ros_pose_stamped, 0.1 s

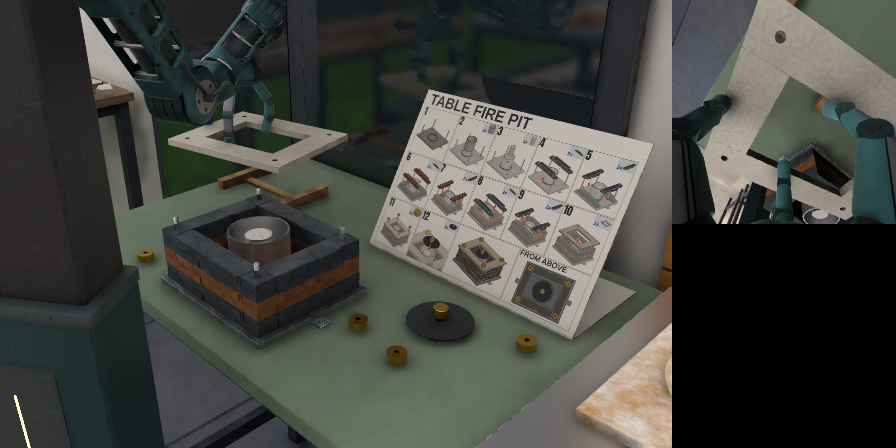R 534 -16 176, 2 7 -100, -37 -92 -7, 112, tips 0 -75 152, 51 29 154, -51 29 154. Base. Camera -711 -508 603, 88 21 -44, 22 -97 -2
pose: {position: {x: 0.5340, y: -0.0158, z: 0.1756}, orientation: {x: -0.981, y: 0.191, z: -0.004, w: 0.034}}
gripper: {position: 0.1117}
thumb: {thumb_x: 0.0000, thumb_y: -0.0747, thumb_z: 0.1517}
index: {index_x: 0.0510, index_y: 0.0294, index_z: 0.1539}
middle: {middle_x: -0.0510, middle_y: 0.0294, middle_z: 0.1538}
base: {forward: 0.0000, left: 0.0000, turn_left: 0.000}

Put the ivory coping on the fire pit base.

pose: {position: {x: 0.5337, y: -0.0159, z: 0.1787}, orientation: {x: -0.981, y: 0.191, z: -0.003, w: 0.026}}
gripper: {position: 0.1478}
thumb: {thumb_x: 0.0000, thumb_y: -0.0737, thumb_z: 0.1528}
index: {index_x: 0.0969, index_y: 0.0554, index_z: 0.1331}
middle: {middle_x: -0.0970, middle_y: 0.0564, middle_z: 0.1328}
base: {forward: -0.0075, left: 0.0000, turn_left: -0.008}
